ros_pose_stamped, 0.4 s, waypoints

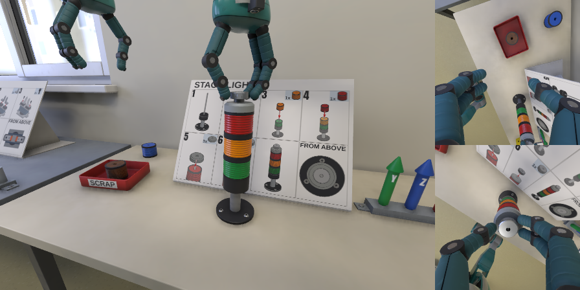R 500 85 245, 0 1 -100, 65 -76 0, 32, tips 0 -25 145, 12 23 146, -12 24 146. L 502 372 298, 0 0 -100, 95 -31 0, 63, tips 0 41 145, 12 -40 146, -12 -39 146. Base. Head 17 19. Camera 189 27 255, 90 28 -32, 29 -96 0
right_pose: {position: {x: 0.4999, y: 0.0853, z: 0.2448}, orientation: {x: -0.938, y: -0.347, z: -0.002, w: 0.003}}
right_gripper: {position: 0.0316}
right_thumb: {thumb_x: 0.0000, thumb_y: -0.0251, thumb_z: 0.1453}
right_index: {index_x: 0.0115, index_y: 0.0232, index_z: 0.1464}
right_middle: {middle_x: -0.0115, middle_y: 0.0241, middle_z: 0.1462}
left_pose: {position: {x: 0.5024, y: 0.3716, z: 0.2977}, orientation: {x: -0.810, y: -0.587, z: -0.003, w: 0.000}}
left_gripper: {position: 0.0633}
left_thumb: {thumb_x: 0.0000, thumb_y: 0.0408, thumb_z: 0.1454}
left_index: {index_x: 0.0115, index_y: -0.0397, index_z: 0.1464}
left_middle: {middle_x: -0.0115, middle_y: -0.0395, middle_z: 0.1465}
base: {forward: 0.0000, left: 0.0000, turn_left: 0.000}
head: {pan: 0.297, tilt: 0.330}

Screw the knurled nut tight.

right_pose: {position: {x: 0.4988, y: 0.0836, z: 0.2444}, orientation: {x: -0.669, y: -0.743, z: -0.004, w: 0.002}}
right_gripper: {position: 0.0345}
right_thumb: {thumb_x: 0.0000, thumb_y: -0.0266, thumb_z: 0.1457}
right_index: {index_x: 0.0115, index_y: 0.0251, index_z: 0.1465}
right_middle: {middle_x: -0.0115, middle_y: 0.0249, middle_z: 0.1461}
left_pose: {position: {x: 0.5021, y: 0.3717, z: 0.2980}, orientation: {x: -0.810, y: -0.587, z: -0.003, w: 0.000}}
left_thumb: {thumb_x: 0.0000, thumb_y: 0.0404, thumb_z: 0.1454}
left_index: {index_x: 0.0115, index_y: -0.0394, index_z: 0.1464}
left_middle: {middle_x: -0.0115, middle_y: -0.0397, middle_z: 0.1465}
